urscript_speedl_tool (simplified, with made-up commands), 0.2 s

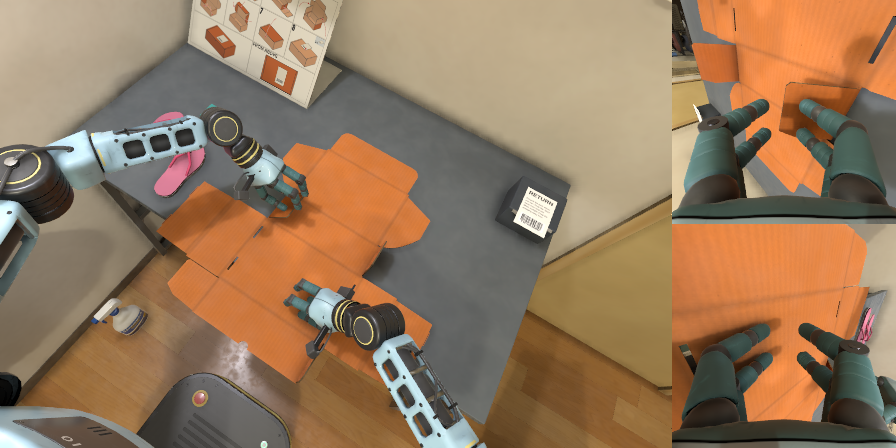R 9 775 193, -57 75 35, -64 -67 38, 28, tips 18 -22 130, 19 23 131, -19 23 131, -19 -21 131. L -20 729 412, 62 75 -24, -69 67 27, 30, tips 19 23 131, 19 -23 131, -19 -23 131, -19 23 131. Base. Camera 1564, 9 90 44, 99 -11 0

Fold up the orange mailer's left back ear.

right: speedl(in_tool([0.000, 0.000, 0.000, 0.00, 0.01, 0.01]), a=5)
right: rq_move(161)
right: set_thumb([0.000, 0.000, 0.000])
right: set_index([0.000, 0.000, 0.000])
right: set_middle([0.000, 0.000, 0.000])
right: set_ring([0.000, -0.005, 0.001])
left: speedl(in_tool([0.015, 0.020, 0.137, 0.00, 0.00, 0.00]), a=5)
left: rq_move(188)
left: set_thumb([0.000, 0.000, 0.000])
left: set_index([0.000, 0.000, 0.000])
left: set_middle([0.000, 0.000, 0.000])
left: set_ring([0.000, 0.000, 0.000])
set_base([0.000, 0.000, 0.00])
